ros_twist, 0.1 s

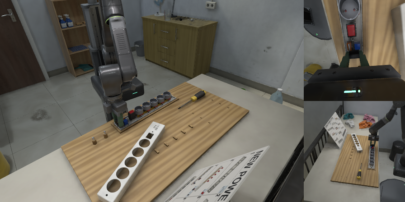R 437 -148 46, -1 0 -100, 99 17 -1, 29. Base. Camera 1012 -306 556, -71 41 -58, 52 86 -3

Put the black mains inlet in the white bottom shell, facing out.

twist: {linear: {x: 0.004, y: -0.001, z: -0.006}, angular: {x: 0.00, y: 0.00, z: 0.00}}
gripper: {position: 0.000}
cmd_vel: {linear: {x: 0.000, y: 0.000}, angular: {z: 0.00}}
